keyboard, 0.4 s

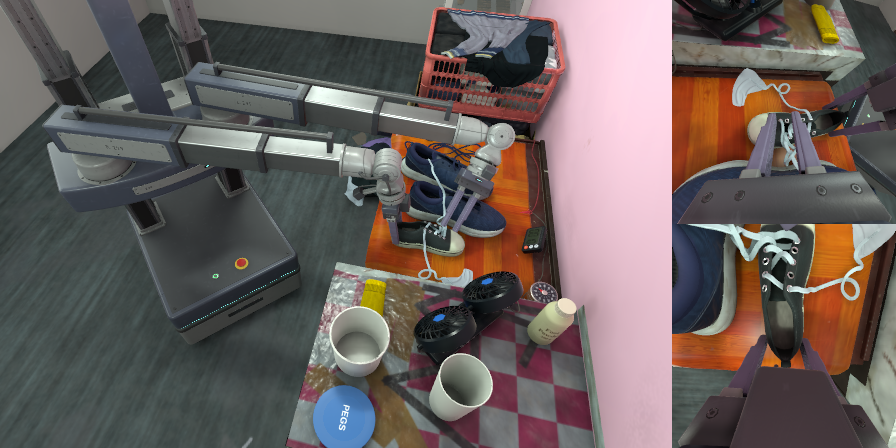R 159 880 643, 20 98 -5, -25 0 -97, 48. L 286 819 620, -42 72 -55, -91 -31 29, 22. Camera 912, -1 80 61, 100 1 0

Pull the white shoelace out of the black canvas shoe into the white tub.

R> x9 L> a2 f8 s1 i2 l2 x10
